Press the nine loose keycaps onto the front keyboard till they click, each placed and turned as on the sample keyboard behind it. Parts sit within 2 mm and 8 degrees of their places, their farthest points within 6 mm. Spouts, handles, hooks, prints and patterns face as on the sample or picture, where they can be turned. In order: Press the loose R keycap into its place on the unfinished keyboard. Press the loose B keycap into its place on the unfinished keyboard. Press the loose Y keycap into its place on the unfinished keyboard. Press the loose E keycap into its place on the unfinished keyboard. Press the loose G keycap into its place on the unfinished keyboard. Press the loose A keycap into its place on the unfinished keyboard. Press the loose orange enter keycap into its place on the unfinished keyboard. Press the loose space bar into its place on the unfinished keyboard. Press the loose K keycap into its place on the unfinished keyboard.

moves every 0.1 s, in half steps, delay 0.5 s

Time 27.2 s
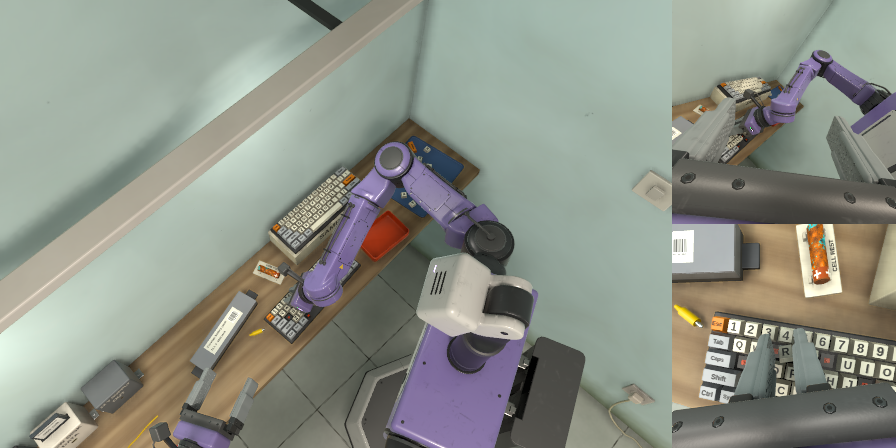C563 R462837365455587518537500593022e531757419 L445750298535514593587459473094e483747186

hold
R500502500500500500496
hold
hold
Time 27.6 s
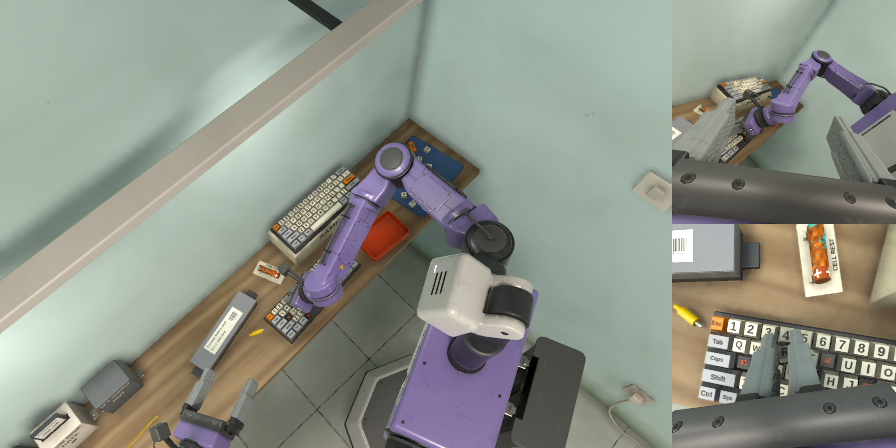C563 R462837365455587518537500593014e531758419 L445750298535514593587459473094e483747186

R500496500
R500492500
R500486500
R502482500502500502500
R502480502504506506500
R504482504507514514500
R504486504509522520500
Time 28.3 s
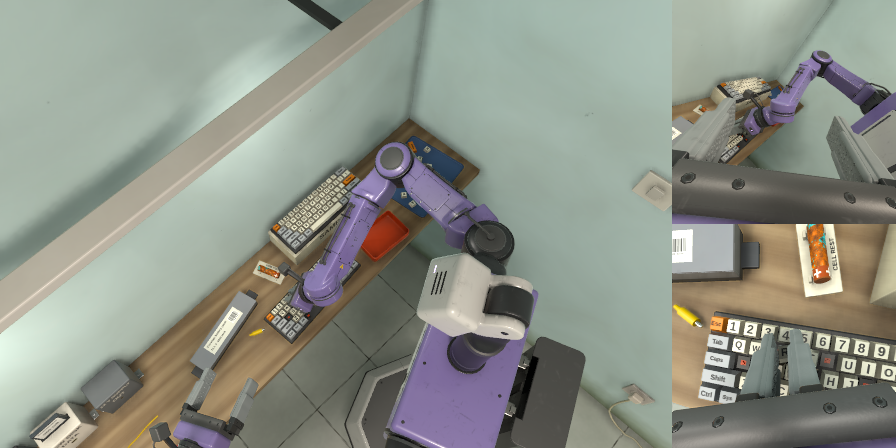C563 R462837365455587518537500593014e532758419 L445750298535514593587459473094e483747186

R506490502511528524500
R506494502513530525500
R506496502515530525500
R506500504517528523500
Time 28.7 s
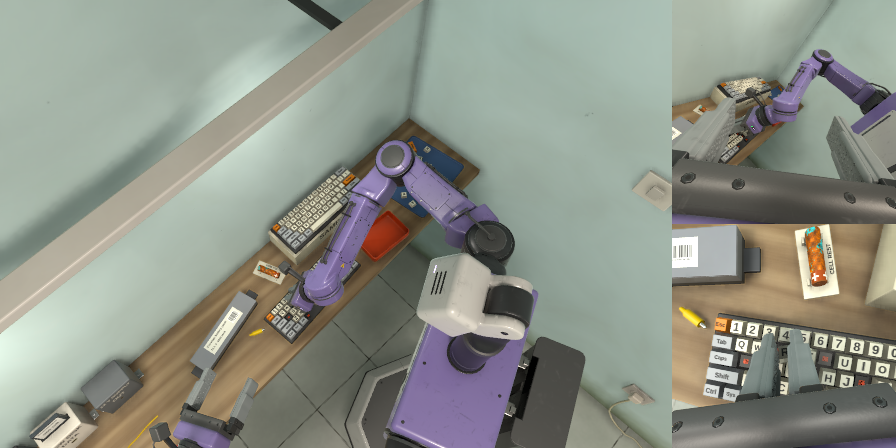C563 R462834365454586519538500592014e532756419 L445750298535514593587459473094e483747186

R506504504517526521500
R506506502513520517500
R504508500510512510500
R502506500504506506500
